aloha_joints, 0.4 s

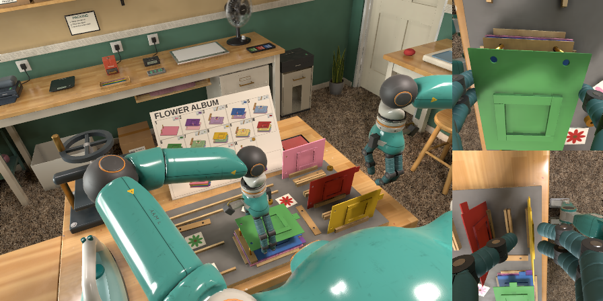R joints 94 95 -59 133 -67 92 63, 318 -274 1064, 1 1 -100, -100 1 -1, 22, tips 0 -20 146, 12 19 146, -12 19 146. L joints 112 48 -92 117 -80 70 88, 372 43 955, 1 -3 -100, 100 -1 1, 111, tips 0 66 146, 12 -62 147, -12 -63 148. Torso joints 470. Base. Camera -157 262 1638, 78 -23 -59, -35 -93 -10
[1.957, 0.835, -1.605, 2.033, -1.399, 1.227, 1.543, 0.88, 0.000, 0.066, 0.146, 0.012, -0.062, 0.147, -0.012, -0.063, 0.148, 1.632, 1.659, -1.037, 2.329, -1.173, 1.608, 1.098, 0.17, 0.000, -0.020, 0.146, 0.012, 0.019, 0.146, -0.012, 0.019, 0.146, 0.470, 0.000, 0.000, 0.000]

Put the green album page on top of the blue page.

[1.938, 0.869, -1.606, 2.061, -1.423, 1.200, 1.539, 0.76, 0.000, 0.057, 0.148, 0.012, -0.055, 0.148, -0.012, -0.057, 0.149, 1.632, 1.659, -1.038, 2.329, -1.173, 1.608, 1.099, 0.17, 0.000, -0.020, 0.146, 0.012, 0.019, 0.146, -0.012, 0.018, 0.146, 0.470, 0.000, 0.000, 0.000]
